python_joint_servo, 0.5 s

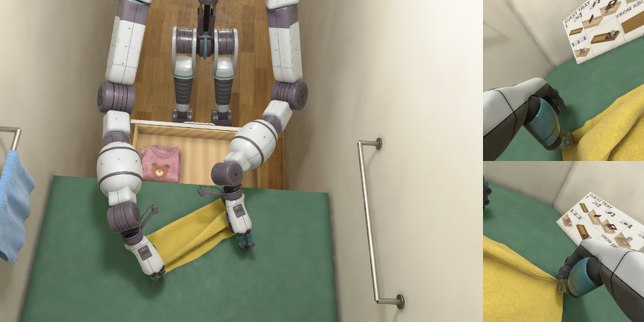R joints 44 15 -19 61 40 -52 -24, 874 -184 831, 13 7 -99, 88 46 15, 0, tips 22 49 154, 32 66 155, 6 63 153. L joints 35 15 -41 87 -16 -75 66, 761 102 831, 22 9 -97, -88 -41 -24, 52, tips 21 -21 154, 30 -93 154, 6 -94 154. Torso joints 569. Base. Camera 1246 -87 2385, -45 13 -88, 6 99 11
right.servo_j([0.773, 0.261, -0.335, 1.060, 0.702, -0.899, -0.423])
right.gripper.move(0.000)
right.move_thumb(0.022, 0.049, 0.154)
right.move_index(0.032, 0.066, 0.155)
right.move_middle(0.006, 0.063, 0.153)
left.servo_j([0.603, 0.266, -0.711, 1.515, -0.277, -1.317, 1.145])
left.gripper.move(0.052)
left.move_thumb(0.021, -0.021, 0.154)
left.move_index(0.030, -0.093, 0.154)
left.move_middle(0.006, -0.094, 0.154)
torso.move(0.569)
base.move(0.000, 0.000, 0.000)

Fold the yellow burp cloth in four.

right.servo_j([0.778, 0.259, -0.335, 1.053, 0.703, -0.897, -0.426])
right.move_thumb(0.024, 0.076, 0.143)
right.move_index(0.029, 0.047, 0.147)
right.move_middle(0.007, 0.056, 0.150)
left.servo_j([0.601, 0.267, -0.714, 1.508, -0.290, -1.306, 1.153])
left.gripper.move(0.047)
left.move_thumb(0.022, -0.026, 0.153)
